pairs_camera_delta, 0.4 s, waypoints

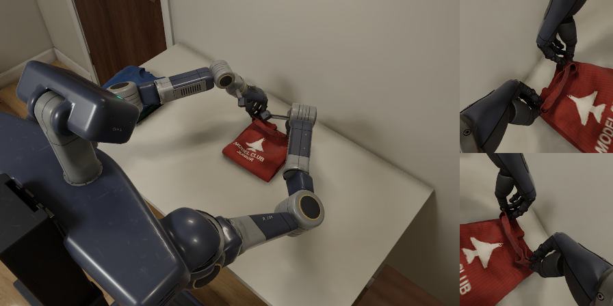R 201 -57 1382, 0 64 77, 13 -76 63, 1, tips 15 38 126, 21 54 126, 5 55 126, -12 47 121, -28 49 109. L 87 -126 1440, 0 64 76, -93 27 -23, 0, tips 14 -45 123, 26 -54 125, 4 -56 125, -12 -51 122, -27 -52 110. Base. Camera 1897, 0 -64 -77

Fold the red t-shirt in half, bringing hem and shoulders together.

R: position x=+8 y=+8 z=+22 rotation rx=-0.1 ry=-0.2 rz=+0.2 grip=-1 thumb thumb_x=+5 thumb_y=+40 thumb_z=-21 index index_x=-2 index_y=-21 index_z=-10 middle middle_x=+0 middle_y=-12 middle_z=-6 ring ring_x=+0 ring_y=+0 ring_z=+1 little little_x=+0 little_y=+0 little_z=+0 | L: position x=+6 y=+8 z=+22 rotation rx=+0.1 ry=+0.0 rz=-0.1 thumb thumb_x=+5 thumb_y=-29 thumb_z=-17 index index_x=-6 index_y=+17 index_z=-7 middle middle_x=+1 middle_y=+10 middle_z=-5 ring ring_x=+0 ring_y=+0 ring_z=+0 little little_x=+0 little_y=+0 little_z=+0 | base forward=+0 left=+0 turn_left=+0.0
